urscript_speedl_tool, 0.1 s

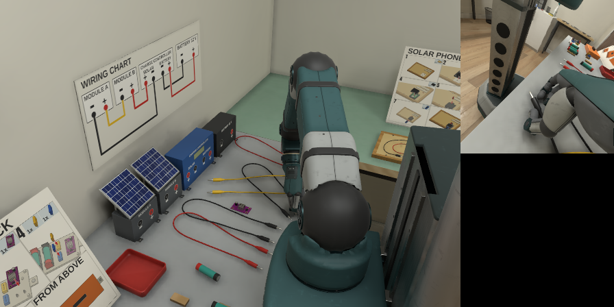R 208 814 956, 25 96 -10, -37 0 -93, 14, tips 17 27 107, 17 67 108, 6 44 74. Base. Camera 811, 0 54 84, 100 0 0

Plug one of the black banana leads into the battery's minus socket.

speedl(in_tool([0.000, 0.000, 0.000, 0.00, 0.00, 0.00]), a=5)
rq_move(238)
set_thumb([0.000, 0.000, 0.000])
set_index([0.000, 0.000, 0.000])
set_middle([0.000, 0.000, 0.000])
set_base([0.000, 0.000, 0.00])
